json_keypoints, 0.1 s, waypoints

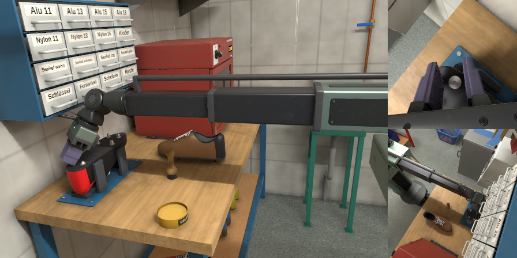R 960 116 132, 39 47 -79, 77 -64 0, 28. Base. Camera 339 727 474, 33 -88 -34, -94 -33 -6
{"arm": {"points": [912.8, 59.2, 226.2, 941.6, 131.1, 131.5, 978.3, 100.7, 131.5]}, "base": [0.0, 0.0, 0.000]}

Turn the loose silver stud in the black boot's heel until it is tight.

{"arm": {"points": [912.6, 59.0, 225.3, 952.1, 122.3, 130.8, 967.5, 109.5, 130.8]}, "base": [-0.4, 0.0, 0.000]}
